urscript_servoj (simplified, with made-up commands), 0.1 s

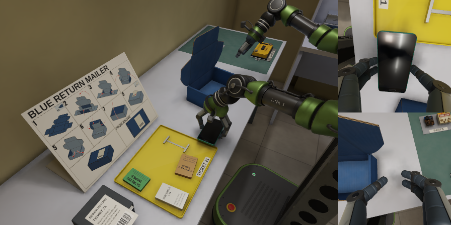R joints 14 -15 117 42 -92 68, 442 -227 155, 42 -3 -91, 7 -100 6, 30, tips 0 -24 145, 12 23 146, -12 23 146. L joints -13 -31 110 -23 -46 -143, 312 198 33, -2 1 -100, 98 21 -2, 65, tips 0 41 145, 12 -42 146, -12 -42 147. Torso joints 707. Base. Camera 35 778 667, 49 -57 -66, -75 -66 1
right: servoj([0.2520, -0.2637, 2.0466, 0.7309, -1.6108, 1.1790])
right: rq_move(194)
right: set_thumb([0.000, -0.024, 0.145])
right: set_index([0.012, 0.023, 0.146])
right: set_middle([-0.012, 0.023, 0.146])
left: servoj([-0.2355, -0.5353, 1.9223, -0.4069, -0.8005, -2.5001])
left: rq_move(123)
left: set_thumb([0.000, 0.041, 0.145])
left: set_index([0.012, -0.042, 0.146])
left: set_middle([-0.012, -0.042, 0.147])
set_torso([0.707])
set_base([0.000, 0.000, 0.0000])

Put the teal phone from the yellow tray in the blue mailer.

right: rq_move(195)
left: servoj([-0.2185, -0.5457, 1.9653, -0.3699, -0.8195, -2.5397])
left: rq_move(153)
left: set_thumb([0.000, 0.024, 0.142])
left: set_index([0.012, -0.027, 0.145])
left: set_middle([-0.012, -0.027, 0.145])
set_base([0.000, 0.000, -0.0001])
